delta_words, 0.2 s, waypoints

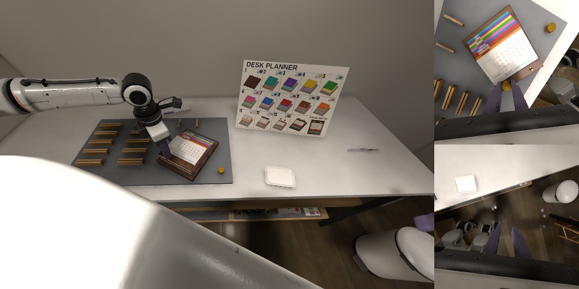R 406 310 50, 0 100 0, 91 0 -41, 30. L -190 457 324, -1 100 0, 59 1 -81, 25. Base. Head 24 52. Camera 1341, 0 78 62, 100 0 0

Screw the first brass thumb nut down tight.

R right 0 tipaway 0 L right 1 up 1 cw 1 close 25 B500500500 E499497
